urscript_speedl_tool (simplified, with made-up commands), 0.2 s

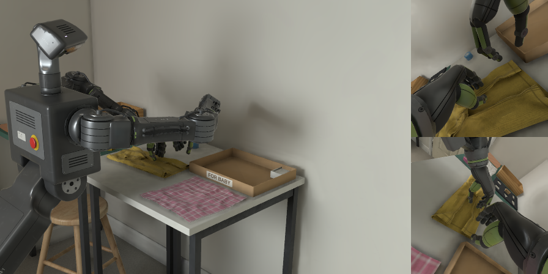R -75 669 1886, -3 100 0, -78 -3 62, 36, tips 15 22 125, 21 73 126, 4 73 125, -12 73 122, -28 75 110. L -178 716 1935, 15 99 7, -62 15 -77, 21, tips 15 -29 124, 21 -65 126, 4 -65 125, -12 -66 122, -28 -68 109. Base. Camera 753, 1 31 95, 100 -2 0

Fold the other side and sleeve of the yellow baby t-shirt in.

right: speedl(in_tool([0.000, 0.000, 0.000, 0.00, 0.00, 0.00]), a=5)
right: rq_move(159)
right: set_thumb([0.000, 0.000, 0.000])
right: set_index([0.000, 0.000, 0.000])
right: set_middle([0.000, 0.000, 0.000])
right: set_ring([0.000, 0.000, 0.000])
right: set_little([0.000, 0.000, 0.000])
left: speedl(in_tool([-0.003, 0.009, 0.049, 0.00, 0.00, 0.00]), a=5)
left: rq_move(198)
left: set_thumb([0.000, 0.000, 0.000])
left: set_index([0.000, 0.000, 0.000])
left: set_middle([0.000, 0.000, 0.000])
left: set_ring([0.000, 0.000, 0.000])
left: set_little([0.000, 0.000, 0.000])
set_base([0.000, 0.000, 0.00])
